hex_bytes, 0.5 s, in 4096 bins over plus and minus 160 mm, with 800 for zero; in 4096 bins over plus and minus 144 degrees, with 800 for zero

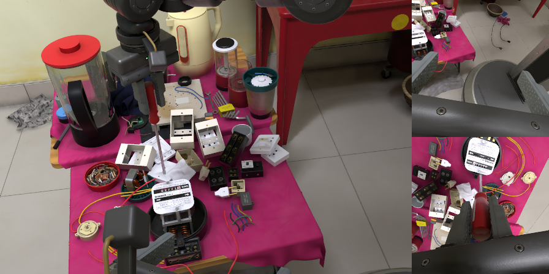R -139 493 663, -1 100 0, -78 -1 -62, 23. L -19 380 250, 39 49 78, 91 -5 -42, 110. Camera 808, -6 66 75, 100 9 0

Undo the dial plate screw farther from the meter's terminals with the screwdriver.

8087F683C8048017FEFFF800800800800800800000
